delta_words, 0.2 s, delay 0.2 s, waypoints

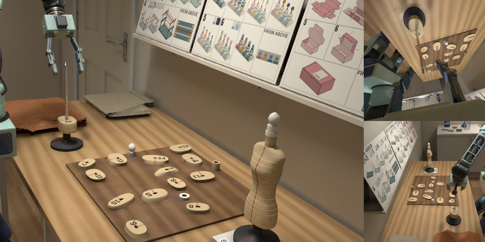R -351 352 1444, 32 79 -52, 86 0 52, 73. Base. Camera 634, 2 33 94, 100 -7 0

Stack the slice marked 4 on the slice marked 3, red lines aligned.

R right 91 up 3 near 44 tipnear 3 ccw 1 tipright 2 close 3 B500500500
